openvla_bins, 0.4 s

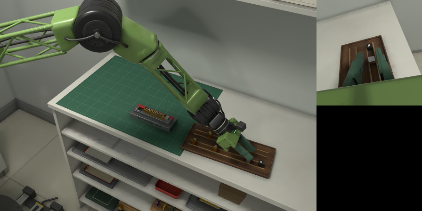R 336 176 1145, 73 67 13, -42 59 -69, 30. Base. Camera 924, 1 -76 -65

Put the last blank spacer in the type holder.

128 139 138 128 128 128 75 128 128 128
